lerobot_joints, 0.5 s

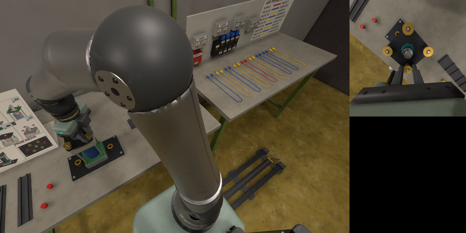R joints -35 11 -4 111 1 57 -21, 413 226 204, 0 1 -100, 78 -63 0, 23. Torso joints 534. Base. Camera -3 110 679, 53 -33 -78, -53 -85 0
{"j1.pos": -34.6, "j2.pos": 11.3, "j3.pos": -4.0, "j4.pos": 111.2, "j5.pos": 1.4, "j6.pos": 57.2, "j7.pos": -21.4, "grip.pos": 21, "t1.pos": 533.6, "forward.pos": 0.0, "left.pos": 0.0, "turn_left.pos": 0.0}

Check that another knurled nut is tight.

{"j1.pos": -44.1, "j2.pos": 11.5, "j3.pos": -14.6, "j4.pos": 111.3, "j5.pos": 3.5, "j6.pos": 57.2, "j7.pos": 35.4, "grip.pos": 0, "t1.pos": 532.8, "forward.pos": 0.0, "left.pos": 0.0, "turn_left.pos": 0.0}
